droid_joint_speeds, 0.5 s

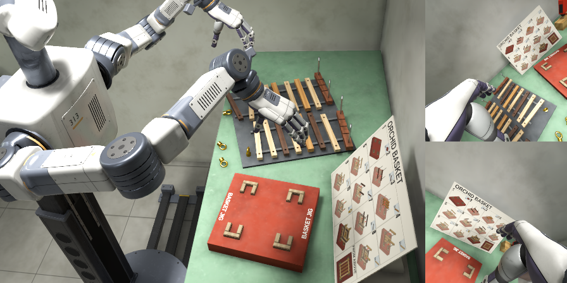R joints 106 2 -93 78 -110 82 -102, 603 101 428, 0 0 -100, 100 0 0, 96, tips 15 -12 123, 21 106 124, 4 106 125, -13 107 122, -28 104 102. L joints -19 66 58 125 79 -97 15, 373 467 422, 0 0 -100, -100 0 0, 96, tips 15 12 123, 21 -106 124, 4 -106 125, -13 -107 122, -28 -104 102. Torso joints 839. Base. Camera 777 -673 1198, -30 65 -70, 95 30 -12

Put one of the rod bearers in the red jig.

[0.00, 0.01, 0.00, 0.00, 0.00, -0.01, -0.01, 0.00, 0.000, 0.000, 0.000, 0.000, 0.000, 0.000, 0.000, 0.000, 0.000, 0.000, 0.000, 0.000, 0.000, 0.000, 0.000, 0.00, 0.02, -0.01, 0.01, 0.00, 0.01, 0.02, 0.00, 0.000, 0.000, 0.000, 0.000, 0.000, 0.000, 0.000, 0.000, 0.000, 0.000, 0.000, 0.000, 0.000, 0.000, 0.000, 0.000, -0.038, 0.272, -0.295]
